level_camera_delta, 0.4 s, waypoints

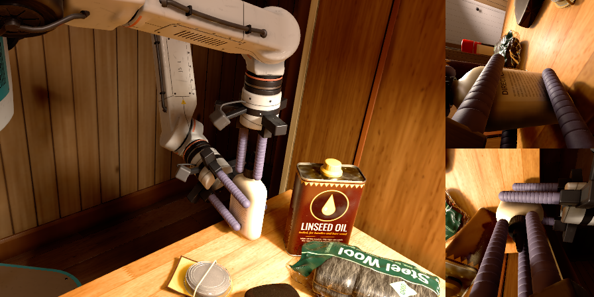R 90 408 730, 0 100 0, -99 0 13, 29. L 90 494 713, 60 27 -76, -54 83 -13, 60. Camera 552, 4 45 89, 100 -9 0

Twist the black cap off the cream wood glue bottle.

R500500500500424500494 L500500499500500499497
